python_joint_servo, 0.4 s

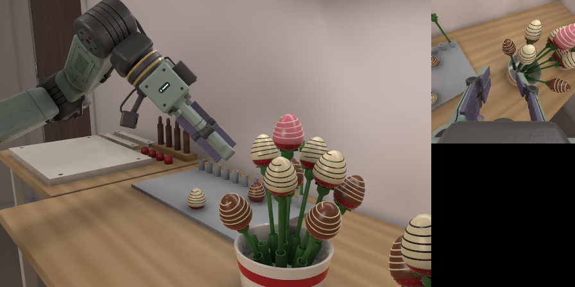R joints -30 98 59 125 100 84 112, 630 -301 199, 49 -48 -72, -54 -82 18, 50. Torso joints 612. Base. Camera 241 -784 358, 60 76 -24, 78 -62 -1
arm.servo_j([-0.523, 1.717, 1.024, 2.179, 1.738, 1.466, 1.959])
arm.gripper.move(0.050)
torso.move(0.612)
base.move(0.000, 0.000, 0.000)

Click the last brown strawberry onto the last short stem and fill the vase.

arm.servo_j([-0.612, 1.686, 1.107, 2.095, 1.757, 1.518, 2.030])
